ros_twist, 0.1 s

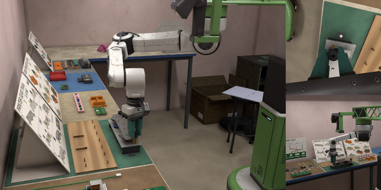R 664 188 82, 0 0 -100, 86 51 0, 23. Base. Camera 806 1258 626, -15 -93 -34, -99 15 2

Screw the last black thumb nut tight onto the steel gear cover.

twist: {linear: {x: 0.000, y: 0.001, z: 0.000}, angular: {x: -0.08, y: 0.02, z: -2.13}}
gripper: {position: 0.000}
cmd_vel: {linear: {x: 0.000, y: 0.000}, angular: {z: 0.00}}
